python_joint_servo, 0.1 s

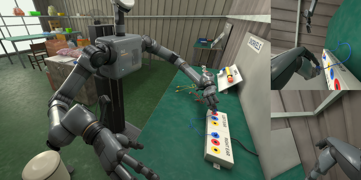R joints -14 45 31 103 -102 35 -154, 557 -455 243, 69 50 -52, 70 -64 32, 96, tips 17 -13 122, 29 106 123, 6 107 125, -18 107 121. L joints 39 53 -54 80 -30 32 43, 659 99 106, 67 -37 -64, 16 92 -37, 0, tips 17 -35 123, 25 -59 125, 6 -45 67, -13 -42 60. Torso joints 630. Base. Camera 651 -610 559, -53 67 -51, 79 62 0
right.servo_j([-0.245, 0.791, 0.541, 1.798, -1.776, 0.612, -2.691])
right.gripper.move(0.096)
right.move_thumb(0.017, -0.013, 0.122)
right.move_index(0.029, 0.106, 0.123)
right.move_middle(0.006, 0.107, 0.125)
right.move_ring(-0.018, 0.107, 0.121)
left.servo_j([0.672, 0.931, -0.936, 1.391, -0.530, 0.551, 0.743])
left.gripper.move(0.000)
left.move_thumb(0.017, -0.035, 0.123)
left.move_index(0.025, -0.059, 0.125)
left.move_middle(0.006, -0.045, 0.067)
left.move_ring(-0.013, -0.042, 0.060)
torso.move(0.630)
base.move(0.000, 0.000, 0.000)

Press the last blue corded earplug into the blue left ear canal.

left.servo_j([0.647, 0.923, -0.914, 1.405, -0.532, 0.517, 0.720])
left.move_thumb(0.019, -0.041, 0.122)
left.move_index(0.025, -0.055, 0.124)
left.move_ring(-0.013, -0.042, 0.059)
base.move(0.000, 0.000, 0.001)
